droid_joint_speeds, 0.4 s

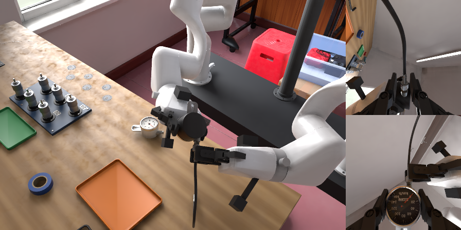R joints 56 11 -29 137 150 79 -1, 528 44 239, 49 83 26, -74 56 -37, 59. L joints 6 3 5 150 150 81 -46, 545 109 216, 71 -66 24, 19 51 84, 27. Camera 881 355 730, -51 -52 -69, -71 70 0

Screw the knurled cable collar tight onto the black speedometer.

[-0.08, 0.02, -0.14, -0.23, -0.69, -0.08, -0.08, 0.45, -0.03, -0.28, -0.03, -0.21, -0.68, -0.76, 0.53, 0.70]
